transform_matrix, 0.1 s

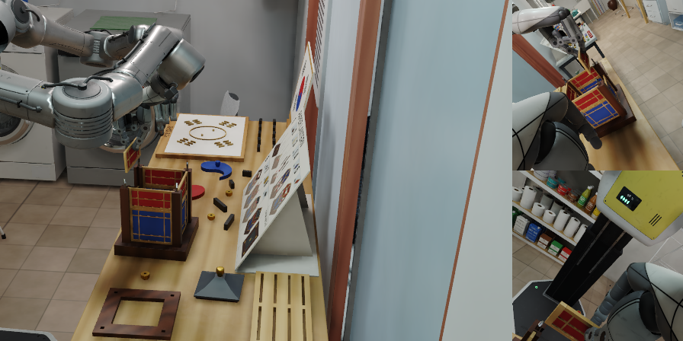R 467 1 251, -6 0 -100, -100 6 6, 0, tips 17 42 134, 18 59 135, 7 48 68, -11 45 60. L 481 251 202, 0 0 -100, -17 98 0, 17, tips 15 -27 134, 16 -75 136, 7 -46 80, -11 -44 71. Base. Camera 848 -1397 842, -6 91 -41, 100 9 4
right matrix: -0.062 -0.997 -0.056 0.467 -0.998 0.062 0.002 0.001 0.002 0.056 -0.998 0.251; gripper: 0.000; thumb: 0.017 0.042 0.134; index: 0.018 0.059 0.135; middle: 0.007 0.048 0.068; ring: -0.011 0.045 0.060
left matrix: -0.985 -0.173 0.004 0.481 -0.173 0.985 0.002 0.251 -0.004 0.001 -1.000 0.202; gripper: 0.017; thumb: 0.015 -0.027 0.134; index: 0.016 -0.075 0.136; middle: 0.007 -0.046 0.080; ring: -0.011 -0.044 0.071
base: 0.000 0.000 0.000

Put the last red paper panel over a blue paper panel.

right matrix: -0.022 -0.998 -0.066 0.463 -1.000 0.021 0.003 0.004 -0.002 0.066 -0.998 0.242; thumb: 0.018 0.052 0.130; index: 0.019 0.049 0.132; ring: -0.011 0.045 0.061
left matrix: -0.985 -0.173 0.004 0.481 -0.173 0.985 0.002 0.250 -0.004 0.001 -1.000 0.202; index: 0.016 -0.075 0.135; middle: 0.007 -0.047 0.080; ring: -0.011 -0.043 0.070
